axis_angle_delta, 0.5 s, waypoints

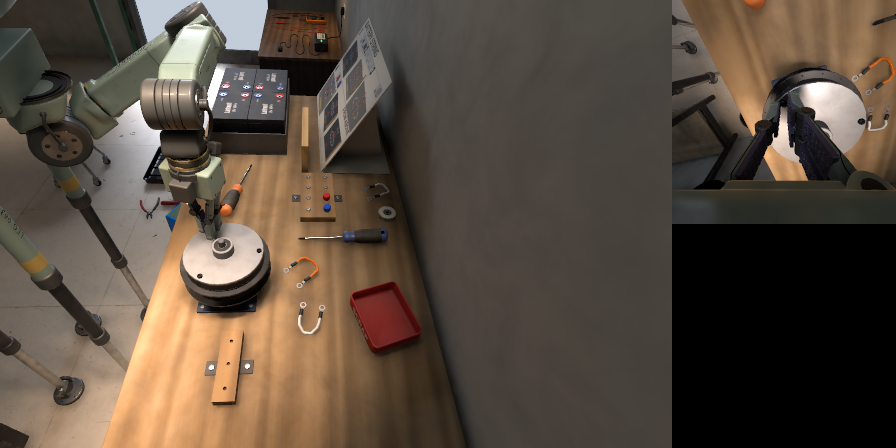R 534 -268 119, 0 0 -100, 92 -40 0, 9. Camera 649 -766 636, 18 66 -73, 98 -19 7

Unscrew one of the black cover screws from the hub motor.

position: -0.3 0.6 -0.1; rotation: 0.00 0.00 -1.00 68.2; gripper: 1.4
